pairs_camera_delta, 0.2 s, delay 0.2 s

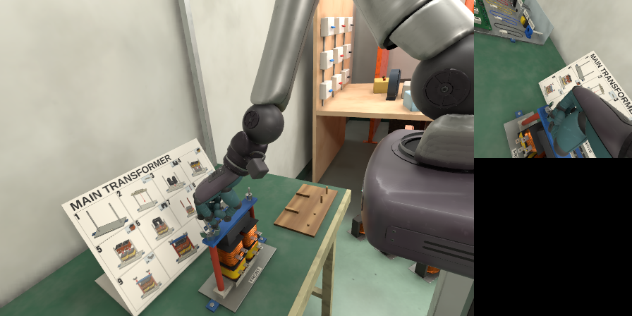R -39 145 533, 12 90 42, -99 14 -1, 0, tips 21 44 80, 17 51 125, 6 44 75, -10 40 66, -22 38 60. Base. Camera 539, -12 -90 -42

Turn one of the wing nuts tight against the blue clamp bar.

position x=+1 y=+1 z=-1 rotation rx=-0.1 ry=+0.0 rz=-0.1 thumb thumb_x=+0 thumb_y=+0 thumb_z=+0 index index_x=+0 index_y=-1 index_z=+0 middle middle_x=+1 middle_y=+0 middle_z=+0 ring ring_x=+0 ring_y=+0 ring_z=+0 little little_x=+0 little_y=+0 little_z=+0 | base forward=+0 left=+0 turn_left=+0.0
